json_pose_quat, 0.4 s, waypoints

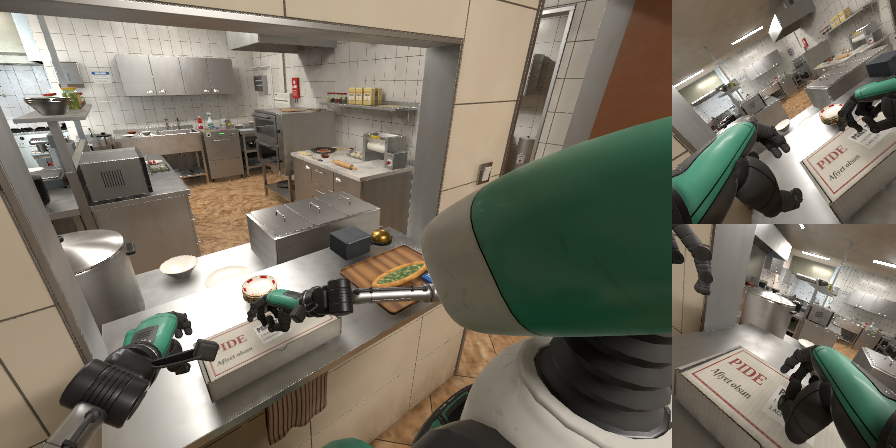R 530 73 82, 25 44 -86, 89 23 38, 13, tips 21 44 80, 21 87 125, 4 57 116, -10 40 67, -23 38 60. L 481 241 166, 37 -25 -89, -88 19 -42, 50, tips 15 -14 124, 24 -79 125, 6 -80 125, -10 -40 66, -21 -39 60. Base. Camera -13 246 606, 74 -52 -42, -58 -82 0
{"right": {"position": [0.530, 0.073, 0.082], "rotation": [0.027, -0.561, -0.785, -0.261], "gripper": 0.013, "thumb": [0.021, 0.044, 0.080], "index": [0.021, 0.087, 0.125], "middle": [0.004, 0.057, 0.116], "ring": [-0.010, 0.040, 0.067], "little": [-0.023, 0.038, 0.060]}, "left": {"position": [0.481, 0.241, 0.166], "rotation": [0.072, -0.595, 0.769, -0.220], "gripper": 0.050, "thumb": [0.015, -0.014, 0.124], "index": [0.024, -0.079, 0.125], "middle": [0.006, -0.080, 0.125], "ring": [-0.010, -0.040, 0.066], "little": [-0.021, -0.039, 0.060]}, "base": [0.000, 0.000, 0.000]}

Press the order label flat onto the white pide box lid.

{"right": {"position": [0.532, 0.085, 0.082], "rotation": [0.034, -0.559, -0.787, -0.261], "gripper": 0.014, "middle": [0.004, 0.060, 0.120], "little": [-0.022, 0.039, 0.060]}, "left": {"position": [0.481, 0.240, 0.166], "index": [0.024, -0.080, 0.125]}}
